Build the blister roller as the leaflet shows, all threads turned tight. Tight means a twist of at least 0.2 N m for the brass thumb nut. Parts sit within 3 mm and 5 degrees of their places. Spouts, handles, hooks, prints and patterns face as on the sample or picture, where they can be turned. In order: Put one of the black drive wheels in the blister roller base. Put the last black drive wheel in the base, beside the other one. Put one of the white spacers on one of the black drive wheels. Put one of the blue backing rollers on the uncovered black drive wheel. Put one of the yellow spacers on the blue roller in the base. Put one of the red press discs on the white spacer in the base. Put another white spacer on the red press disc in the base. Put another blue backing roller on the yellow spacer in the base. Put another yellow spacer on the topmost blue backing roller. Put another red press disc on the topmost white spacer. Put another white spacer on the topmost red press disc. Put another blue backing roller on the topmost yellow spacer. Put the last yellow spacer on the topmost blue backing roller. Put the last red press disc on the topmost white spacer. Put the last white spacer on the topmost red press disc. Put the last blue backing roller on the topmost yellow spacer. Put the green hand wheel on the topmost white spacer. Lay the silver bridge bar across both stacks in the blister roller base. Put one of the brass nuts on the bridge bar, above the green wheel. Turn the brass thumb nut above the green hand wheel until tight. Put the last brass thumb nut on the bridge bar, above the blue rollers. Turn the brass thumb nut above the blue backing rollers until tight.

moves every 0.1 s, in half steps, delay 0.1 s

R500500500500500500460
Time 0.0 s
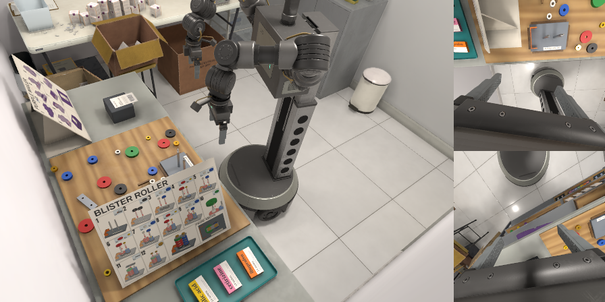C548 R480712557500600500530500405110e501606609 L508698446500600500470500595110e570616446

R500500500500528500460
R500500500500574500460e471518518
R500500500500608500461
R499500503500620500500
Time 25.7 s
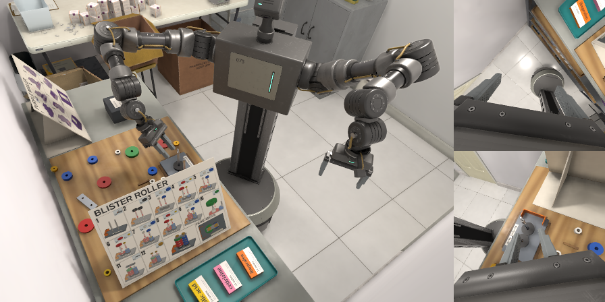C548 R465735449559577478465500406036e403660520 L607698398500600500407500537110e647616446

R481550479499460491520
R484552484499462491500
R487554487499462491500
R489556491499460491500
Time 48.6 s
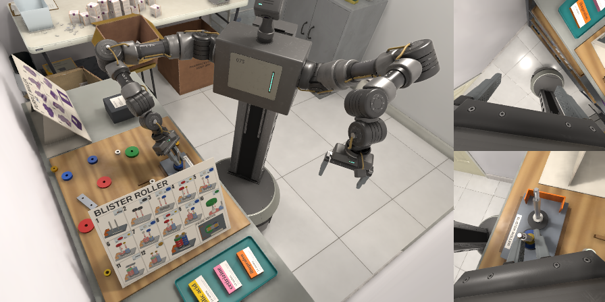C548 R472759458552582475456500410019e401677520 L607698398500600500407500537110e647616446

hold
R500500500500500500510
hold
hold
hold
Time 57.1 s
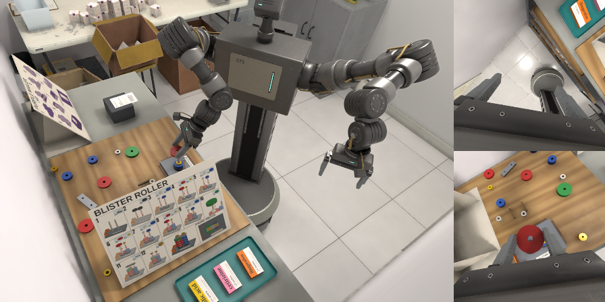C548 R470733450445582485475500597053e475629476 L608698398500600500407500537110e647616447

R527510489500524500500
R517508493500514500500
hold
hold
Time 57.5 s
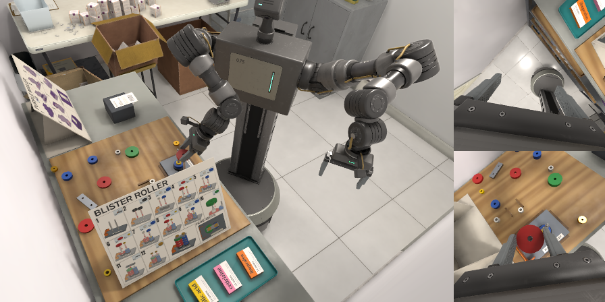C548 R476735448443582496492500600053e481632473 L608698398500600500407500537110e647616446

hold
hold
R500500500
hold
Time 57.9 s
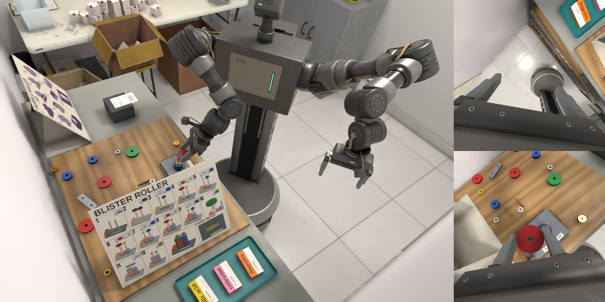C548 R476735448443582496492500600053e482633473 L607698398500600500407500537110e647616446

R500502500
R498508501
R498512501
R500516500
R500520500
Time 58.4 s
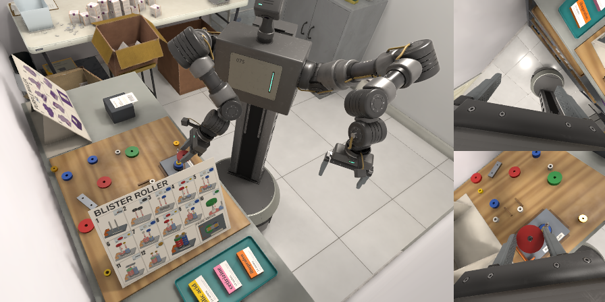C548 R476737448443582496492500600053e481634472 L608698398500600500407500537110e647616446

R500524500
R500530500
R500536500
R500548500
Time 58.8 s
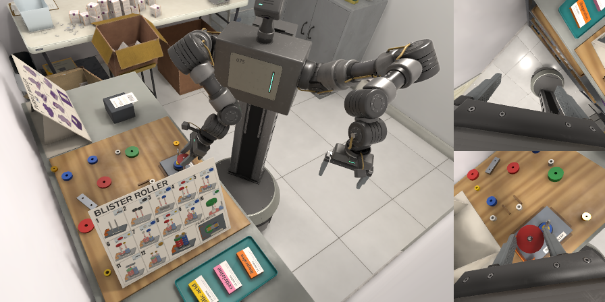C548 R476742448443582496493500600053e482638470 L608698398500600500407500537110e647616446

R500564500
R500568500e510554479
R500560500e510546483
R500542500
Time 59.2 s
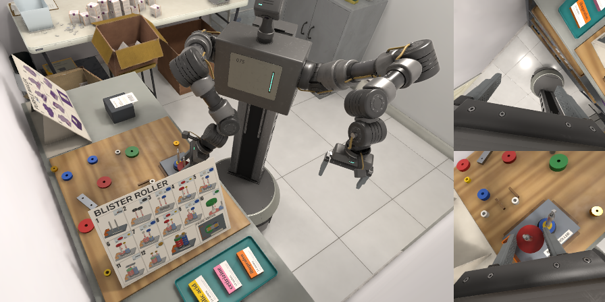C548 R476753448443582496493500600053e483647466 L607698398500600500407500537110e647616446

R499528503
R501516502
hold
hold
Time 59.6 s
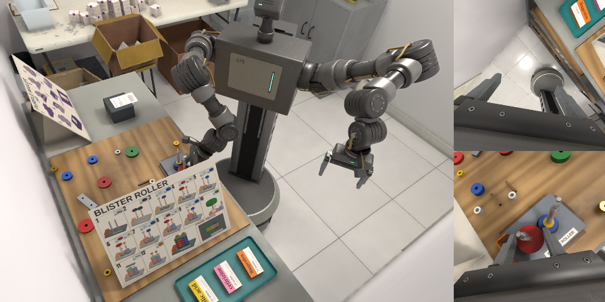C548 R476760448443582496492500600053e484653464 L608698398500600500407500537110e647616447

hold
R498500501500502500510
hold
hold
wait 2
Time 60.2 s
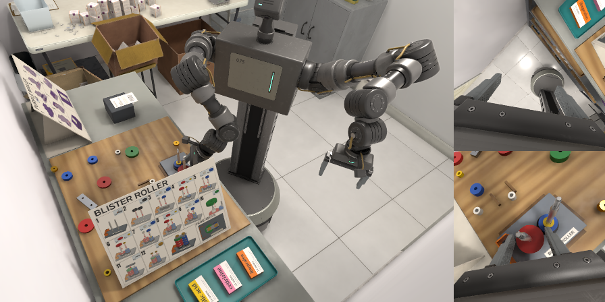C548 R476760448443582496493500600063e484653464 L608698398500600500407500537110e647616446

hold
R500492500
R500478500
R500452500
R500424500
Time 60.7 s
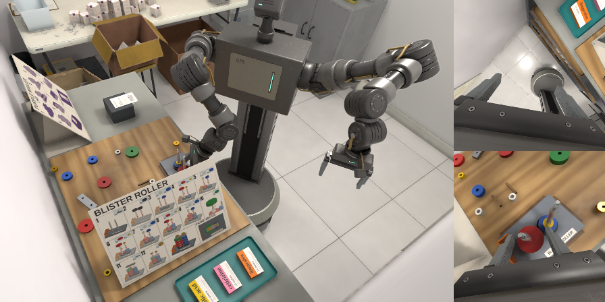C548 R476758448443582496493500600063e484652465 L608698398500600500407500537110e647616446

R500406500
R500404500e495418535
R493422500499502498472
R482450495499508496500
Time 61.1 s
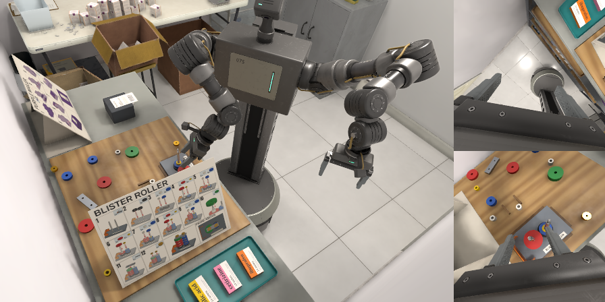C548 R476739448443582496493500600063e482638470 L608698398500600500407500537110e647616446

R464484490502516492500
R447514486501524487500
R432534481499532484500
R426548480499534484500
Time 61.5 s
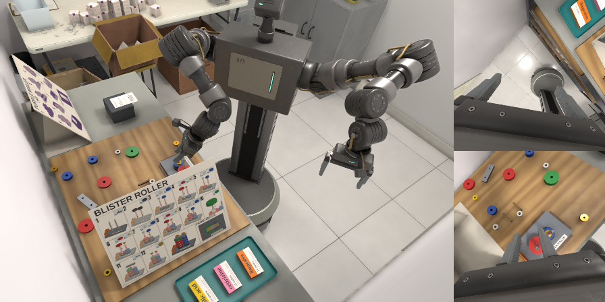C548 R468737446448586503506500600035e474634473 L608698398500600500407500537110e647616446

R425556479496534483527
R428562479496534483500
R430568480494534485500e420572504
R434574482494532485500
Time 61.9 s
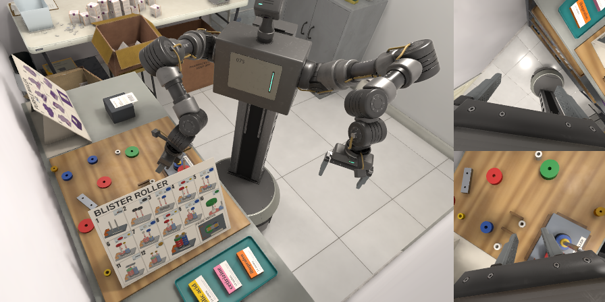C548 R454748441461591513529500596055e458643473 L608698398500600500407500537110e647616446

R447568486495524489474
R466552489495514493500e464558500
R489532495496506498500e477540501
Re487520502
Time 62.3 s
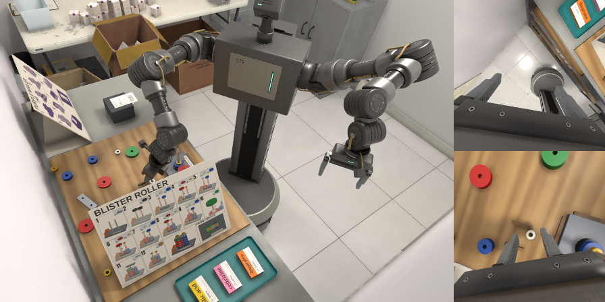C548 R444761438469594515543500590037e447657473 L607698398500600500407500537110e647616447

R500502500
hold
hold
hold
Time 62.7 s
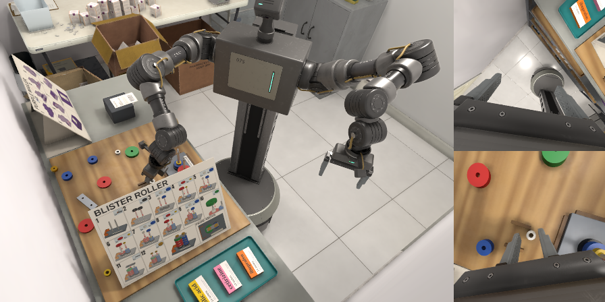C548 R444762439469594515544500590036e445660473 L608698398500600500407500537110e647616446

hold
hold
R503510501
R503520501
R503528501
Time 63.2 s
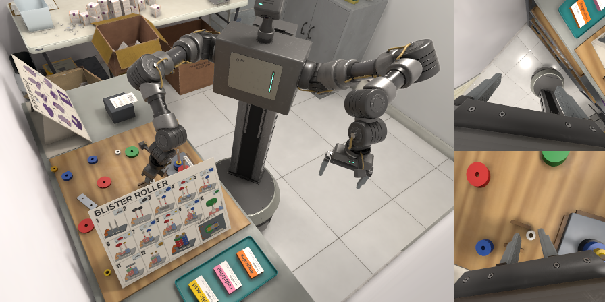C548 R445763439469594515544500590036e446660473 L608698398500600500407500537110e647616446

R499528498
R500526500
R498518501
hold
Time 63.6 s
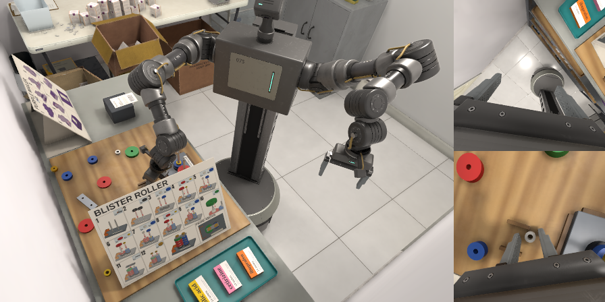C548 R445768438469594515544500590036e446665472 L607698398500600500407500537110e647616446

R500502500
hold
R501500502500500500464
hold
R500500500
